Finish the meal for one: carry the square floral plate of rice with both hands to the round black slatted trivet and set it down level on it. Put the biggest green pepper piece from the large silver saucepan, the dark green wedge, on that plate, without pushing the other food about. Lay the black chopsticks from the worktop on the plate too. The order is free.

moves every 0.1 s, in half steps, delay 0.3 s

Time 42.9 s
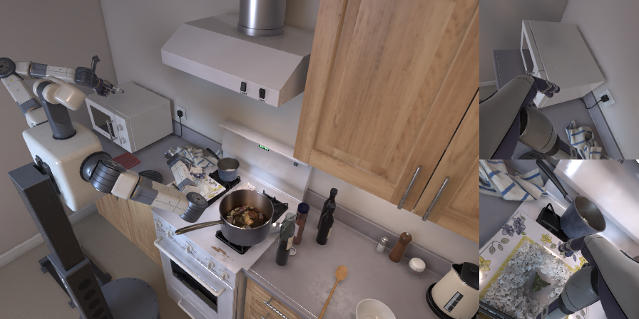C538 R444781566501600501569498573096t515488623i524606624m506606625r490541565l479539560e458732469 L342680621570560539566468432096t515512623i523394624m506394625r490460571l478461563e245641576

R511494490500518513500t500511500i500489500m500488500 L452564521480510504500t500488500i501510500m500512500
R511492490500520513500t500513500i500489500m500488500 L453570520479510503500t500487500i500511500m500512500
R511494492499518511500t500513500i500489500m500488500 L464564516481510502500t500486500i500511500m500512500
R508494493499514511500t500511500i500488500m500488500 L478554509485508504500t500488500i500512500m501512500e486584511
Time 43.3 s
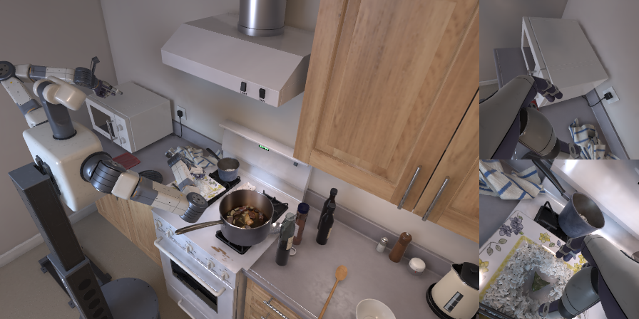C538 R444781565498600501572500569075t515501624i524591626m506593625r490541565l479539560e458732469 L340684622570562535564466432077t515500624i523410626m506406625r490459566l478461560e241648578

R511496492499514511500t500509500i500495500m500490500 L483550507487508505500t500490500i500505500m501511500e485514484
R512494488499516511500t500502500i500495500m500495500 L481558507484508506500t500498500i500505500m500505500e481468466
R517494484500522513500t500503500m500497500 L480582504478512505500t500498500m500503500e483472470
R516492481500528518500i500497500 L490606502471514506500i500503500l500500499e499498497
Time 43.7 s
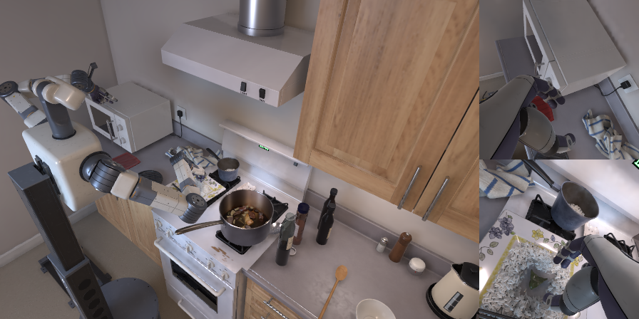C538 R446780564490600502580507560045t515517624i524576626m506578625r490541565l479539560e458732468 L332697625571567522560458432045t515483624i524424626m506422625r490459566l478461560e235672582

R517490484499530520500i500499500m500499500 L511614496469514505500i500501500e515542529
R518492486499530521500 L536612489471514506500t500499500
R520492485499530521500 L561600478478512505500t500499500e549656570
R521492484499530521500 L576586470482510505500
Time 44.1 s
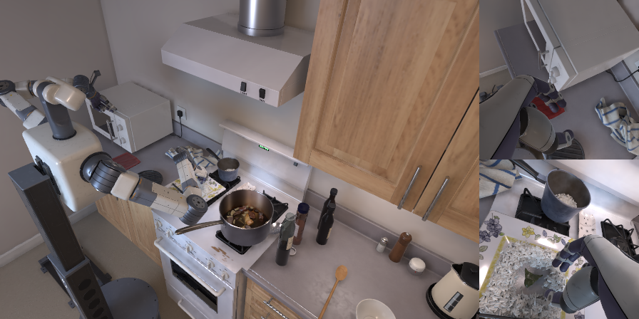C538 R448778561481598504586514548035t515521625i524571626m506571625r490541565l479539560e458732466 L329711625570571507556451434035t515479624i524429626m507428625r490459566l478461560e232668577

R518490480499530520500 L587572462485508504500
R517492477499530520500 L594562456488506503500
R519492478499530520500 L601554455490504502500
R520492481499530520500 L606552455493504501500
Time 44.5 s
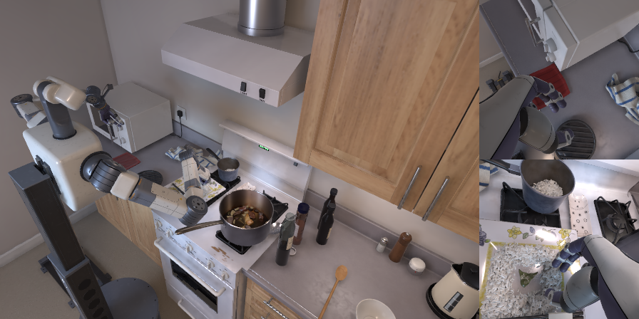C538 R451776558469595508591528530034t515522625i523571626m506571625r490541565l479539560e458732464 L339731621568573488553441438034t515478624i524429626m507429625r490460566l478461559e241693589

R519492483499530521500 L605552457493504501500
R518492482499532521500e505494485 L603552456493504501500
R517492479499532521500 L601552455492504503500
R517490479499530520500 L601552455492504503500
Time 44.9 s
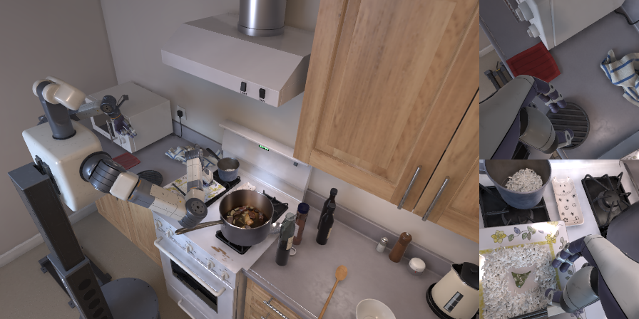C538 R455775554459590515591540511034t515522625i523571626m506571625r490541565l479539560e458732461 L358743613566573481551438441034t515478624i524429626m507429625r490460566l478461559e261717597

R517492479501530521500 L601552455493504501500
R518494482501530521500 L600552457491504500500
R518500482499530520500 L600550457491504500500
R516508481499530521500 L600552457491504500500
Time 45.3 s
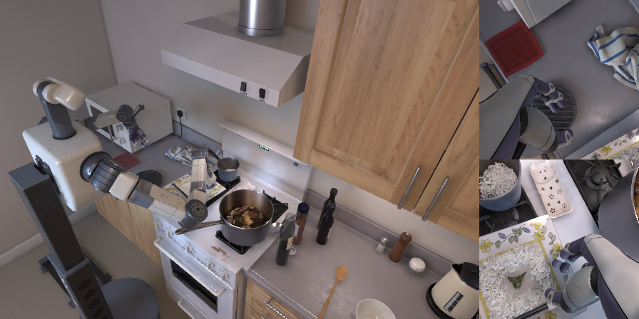C538 R458773551451584524585552492034t515522625i523571626m506571625r490541565l479539560e459731458 L378753604564572475551435443034t515478624i524429626m507429625r490460566l478461559e282729599

R517520479499530521500 L597552460492504503500e592528475
R516528481499530520500 L588556464490506502500e582526473
R516540481499532520500 L579562469486508502500
R513544482499530520500 L564566477481510502500
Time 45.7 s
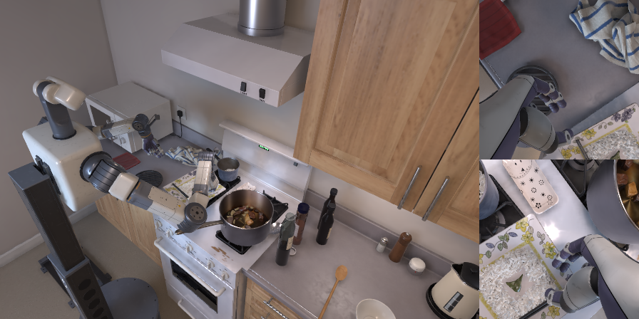C538 R461772548446576535574563476034t515522625i523571626m506571625r490541565l479539560e459732455 L397763596563571469549432445034t515478624i524429626m507429625r490460566l478461559e301736597

R512544484500528518500 L552568485479510503500
R511538487500522513500 L540564490480510504500
R508530493499516511500 L528552493483508503500
R504520495501510507500 L517536497488506501500
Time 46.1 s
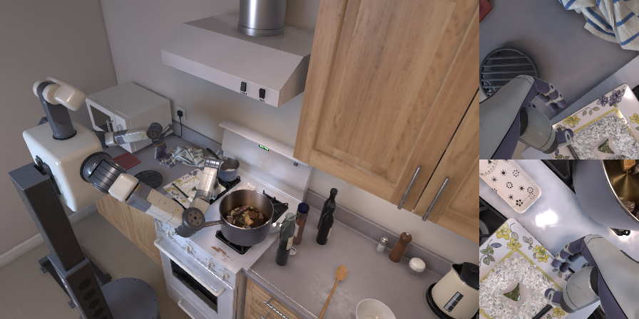C538 R464779544444569546558572462034t515522625i523571626m506571625r490541565l479539560e457734451 L413774589560569459548428449034t515478624i524429626m507429625r490460566l478461559e315740592

L507518499493504501500
R499502497500502500500
L498500499500500500500
hold
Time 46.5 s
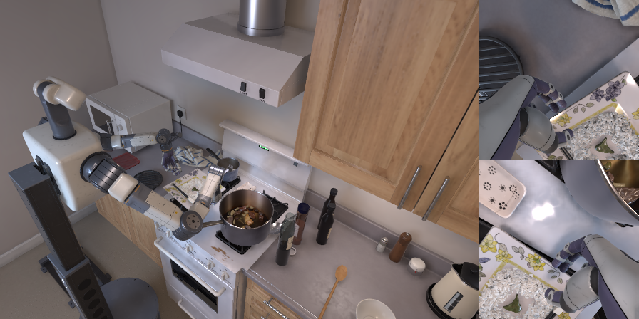C538 R465785543445564553547577456034t515522625i523571626m506571625r490541565l479539560e455736449 L419785587556564448546424455034t515478624i524429626m507429625r490460566l478461559e322741589

L500502500
R502510501 L502510501
R504522500 L501522503
R504534502 L499532502
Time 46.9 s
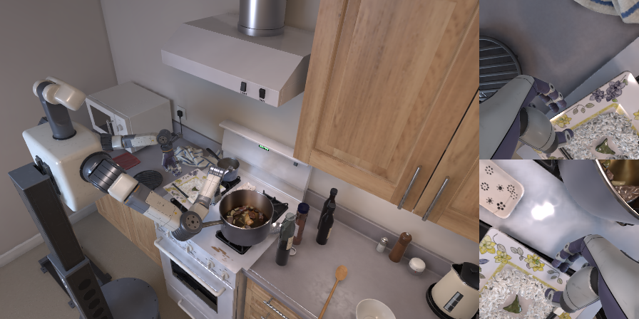C538 R465785543445564553547577456034t515522625i523571626m506571625r490541565l479539560e455737449 L419785587555564447546423456034t515478624i524429626m507429625r490460566l478461559e322741589

R504536502500498500500 L499538502
R498534504 L504534497
R494528508 L508528493
R488522512 L512520488
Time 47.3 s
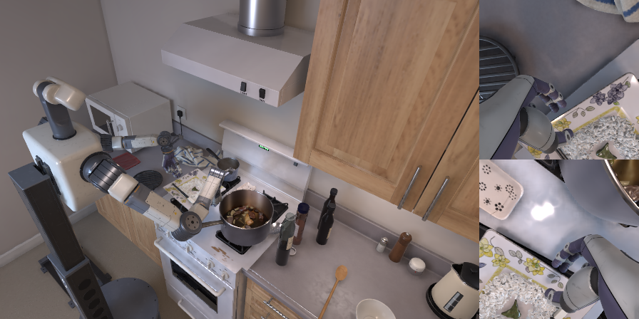C538 R466789543445564553546577456034t515522625i523571626m506571625r490541565l479539560e454738449 L419789587555564447546423456034t515478624i524429626m507429625r490460566l478461559e322742588

R485514513 L513514486
R485510513 L513510486
R487506514 L513506486e513506486
R491502509 L511502492
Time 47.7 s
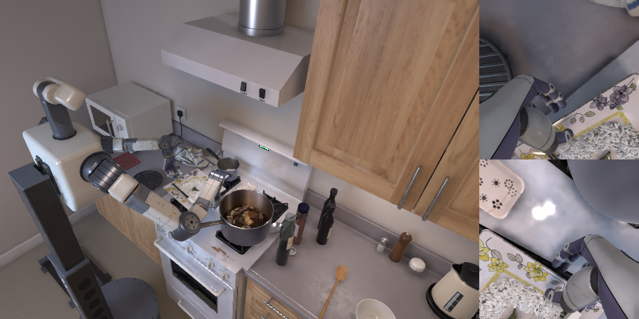C538 R465794544444564553547577456034t515522625i523571626m506571625r490541565l479539560e452740451 L420795586555564447546423456034t515478624i524429626m507429625r490460566l478461559e324743586

hold
hold
R500500500
hold
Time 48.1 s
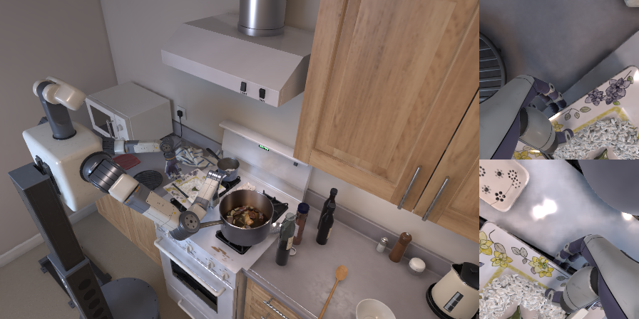C538 R462796547444564553547577456034t515522625i523571626m506571625r490541565l479539560e451741453 L423796584555564447546423456034t515478624i524429626m507429625r490460566l478461559e326744584

Rt500505500i500494500m500495500 Lt500495500i500506500m500505500
hold
Rt500505500i500494500m500495500 Lt500495500i500507500m500505500
Rt500505500i500494500m500495500 Lt500496500i500507500m500505500
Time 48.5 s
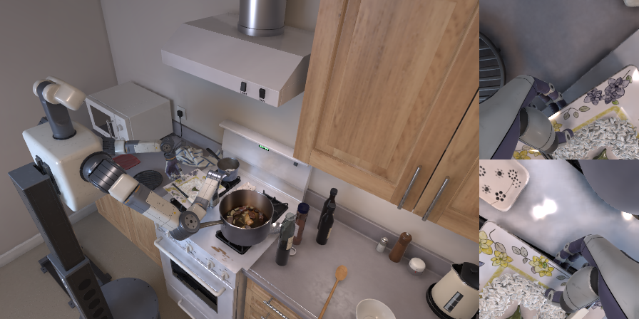C538 R462796547445564553547576456034t515522625i523571626m506571625r490541565l479539560e451741453 L423796584555564447546423456034t515478624i524429626m507429625r490460566l478461559e326744584

Rt500505500i500494500m500495500 Lt500496500i500506500m500505500
Rt500505500i500493500m500495500 Lt500496500i500507500m500506500
Rt500505500i500493500m500495500 Lt500496500i500507500m500506500
Rt500505500i500493500m500495500 Lt500495500i500507500m500506500
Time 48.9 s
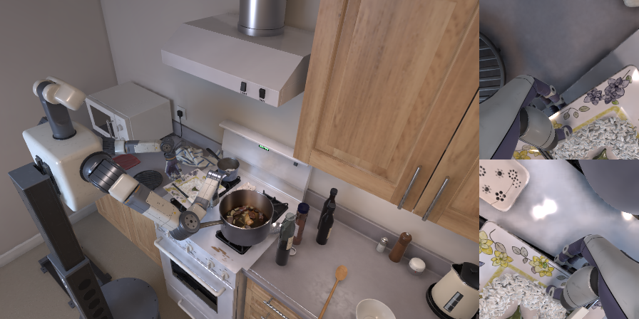C538 R462796547445564553547576456021t515528625i524563626m506565625r490541565l479539560e451741453 L423796584555564447546423456021t515472624i524437626m507435625r490460566l478461559e326744584

Rt500505500i500493499m500495500 Lt500495500i500506499m500506500
Rt500505500i500498499m500495500 Lt499500500m500506500
Rt500501500m500495500 Lt500496499i499504499m500502499
Rt500505498i499496498m500499499 Lt501486495i498507497m499504497r500500499l501499499
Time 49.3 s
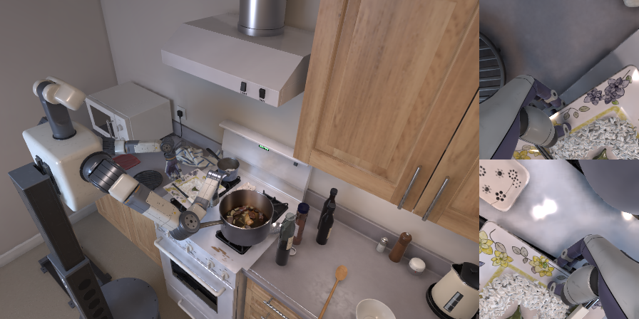C538 R462796547445564553547576456008t515534625i524556626m506558625r490541565l479539560e451741453 L423796584555564447546423456009t515468625i524446626m507443626r490460566l478461559e326744584

Rt501514495i498491497m500496497r500500499l500501498 Lt502477491i496512495m499507495r500500497l501499497
Rt502523491i497487496m499491495r500500497l501500497 Lt503473489i496514494m499509495
R500498500t503527489i496485495m499489494l501500497 L500498500t503475490r500500497l501500497
R500490500r500500497l501500497 L497490501r500500497
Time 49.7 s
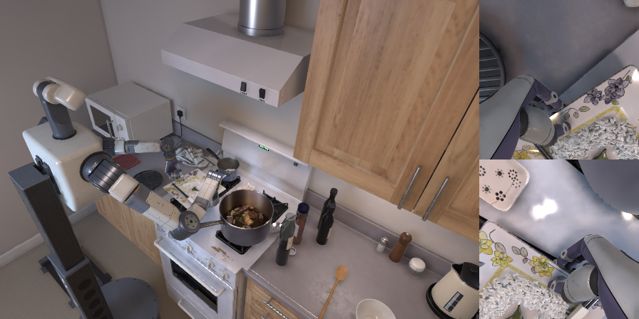C538 R462796547444564553547577456004t515535625i524554626m506554626r490541565l479539560e451741453 L423796584555564447546423456004t515466625i524448626m506448624r490460566l479461559e326744584

R500480500t503526489i496485494m500491495r499500497 L498480499l500500498
R500470500l500500498 L500470500m499509495r500500497l500500498
R501464498m499490494r500500497l500500498 L500464500
R501462498 L498462499502500501500m499511494r500499497l500499498
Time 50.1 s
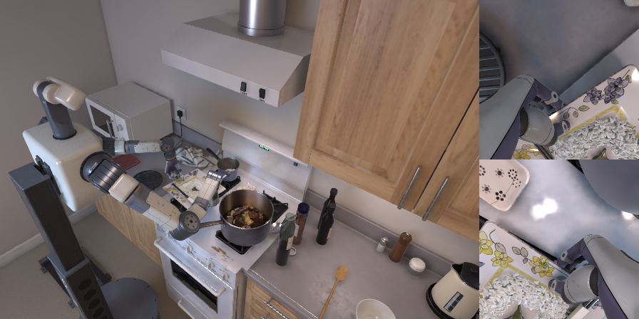C538 R462795547444564553546577456001t515537624i524554626m506553625r491541562l479539556e451741453 L423796584555564447546423456001t515464624i525448626m506448624r490460562l479461556e326744584

R501464498i497487494r500501497l500501498 L497464501
R498472499 L497472501
R498480499 L499480502m500511493r500499498l500499499
Rr500501499l500501499
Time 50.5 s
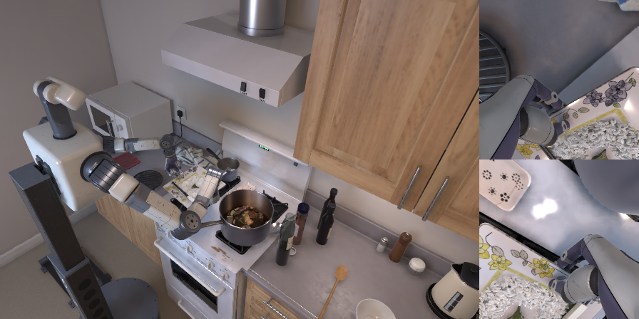C538 R462790547444564553546577456001t514537624i523553626m507554625r490540559l479539554e453739452 L423790584556564447546423456001t515464624i524449625m505447625r490459559l479460553e326743585

R501494498
Lr499499499l500499499
Ri498487495m499489494r499501499l500501499
hold
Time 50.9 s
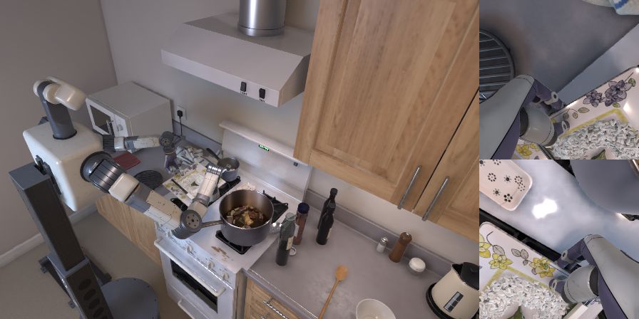C538 R462786547444564553546577456001t514538624i523553625m506554625r490541557l478540552e453738452 L423786584556564447546423456001t515464624i524449625m503448624r490458556l478459552e326741587

hold
hold
R500496496 L496496498
hold
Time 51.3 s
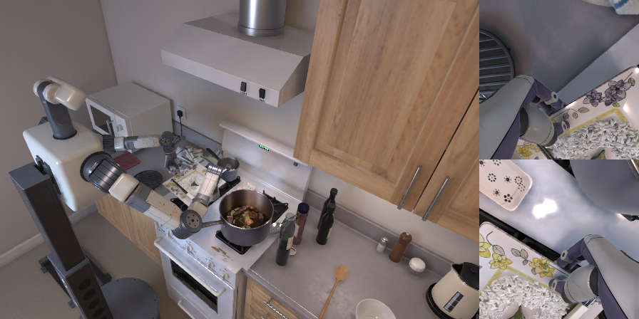C538 R462786547444564553546577456001t515538624i524553626m506554625r490543556l478542551e453738452 L423786584556564447546423456001t515464624i524449625m503448624r490457556l478458551e326741587

hold
hold
hold
hold
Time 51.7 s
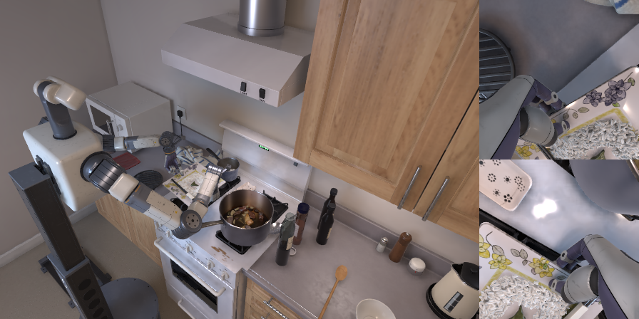C538 R462786547444564553546577456001t515537624i524553626m506554625r489543556l478542551e453738452 L423786584556564447546423456001t515464624i524449625m503448624r489457556l478458551e326741587

hold
hold
Lt503476490i496513494m502512493
hold
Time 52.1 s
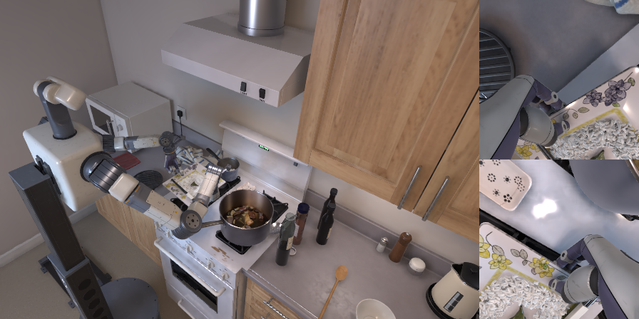C538 R462786547444564553546577456001t515537624i524553626m506554625r489543556l478542551e453738452 L423786584556564447546423456001t515464624i524449625m503448624r489457556l478458551e326741587

hold
Rt504525489i497488495m499488493 Lt502476490m498510494
hold
hold
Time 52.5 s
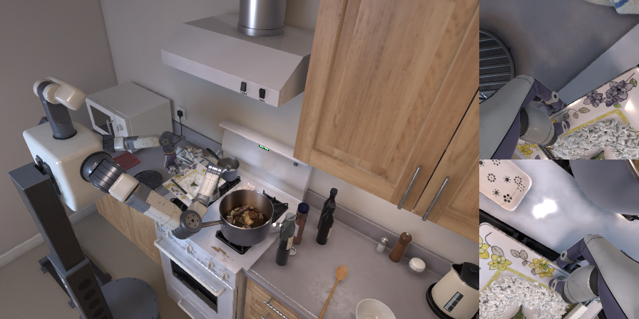C538 R462786547444564553546577456001t515537624i524552626m506554625r489543556l478542551e453738452 L423786584556564447546423456000t515464624i525450625m508448624r489457556l478458551e326741587

hold
hold
hold
hold
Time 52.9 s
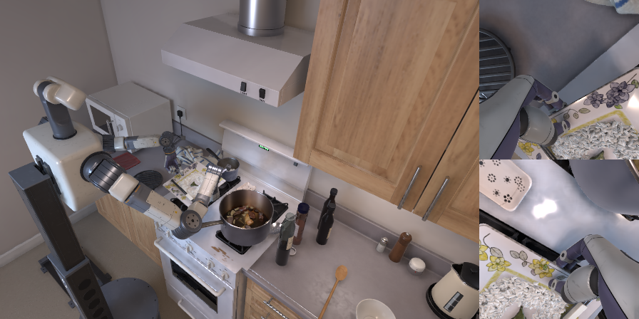C538 R462786547444564553546577456000t515537624i525552625m507554625r489543556l478542551e453738452 L423786584556564447546423456000t515464624i526450625m508447625r489457556l478458551e326741587

hold
hold
hold
Lt503476490
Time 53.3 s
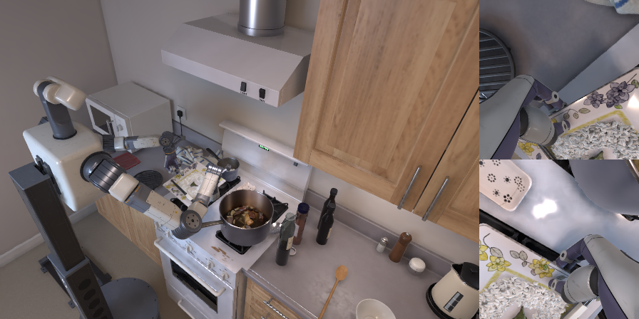C538 R462786547444564553546577456000t515537624i525552625m507554625r489543556l478542551e453738452 L423786584556564447546423456000t515464624i526450625m508447625r489457556l478458551e326741587

hold
Rt504525489i496489495m498487492
hold
hold
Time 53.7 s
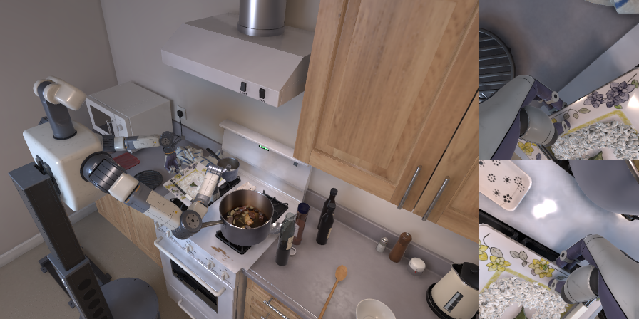C538 R462786547444564553546577456000t515537624i525552625m507554625r489543556l478542551e453738452 L423786584556564447546423456000t515464624i526450625m508447625r489457556l478458551e326741587

hold
hold
hold
Lt504476490m497511493
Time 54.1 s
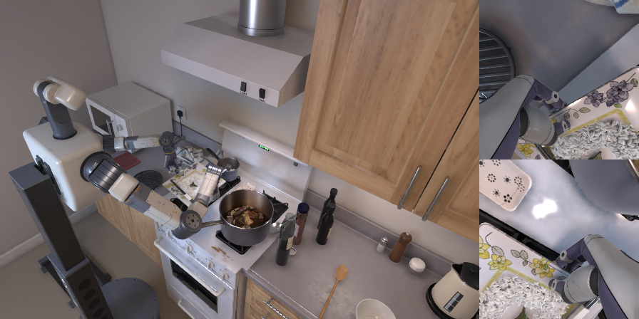C538 R462786547444564553546577456000t515537624i525551625m503554625r489543556l478542551e453738452 L423786584556564447546423456001t516464624i526450625m508447624r489457556l478458551e326741587

hold
hold
hold
hold
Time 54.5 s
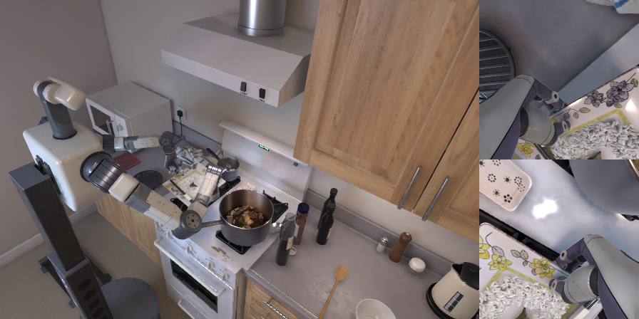C538 R462786547444564553546577456000t514537624i525551625m503554625r489543556l478542551e453738452 L423786584556564447546423456001t516464624i526450625m508447624r489457556l478458551e326741587

hold
R498496499 L495496502
R493494505496498498500 L488494506501498503500
R488490512496496500500 L480490510
